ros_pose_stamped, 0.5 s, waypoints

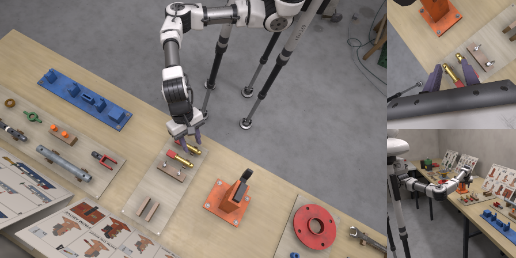R 754 -208 143, 34 35 -87, 70 -71 -1, 42. Base. Camera 1072 -212 987, -41 0 -91, -19 98 8
pose: {position: {x: 0.7536, y: -0.2082, z: 0.1434}, orientation: {x: -0.896, y: -0.367, z: -0.230, w: 0.102}}
gripper: {position: 0.0419}
base: {forward: 0.0000, left: 0.0000, turn_left: 0.000}

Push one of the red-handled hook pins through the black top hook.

pose: {position: {x: 0.7020, y: -0.2749, z: 0.0564}, orientation: {x: -0.787, y: -0.561, z: -0.204, w: 0.154}}
base: {forward: 0.0000, left: -0.0001, turn_left: 0.000}
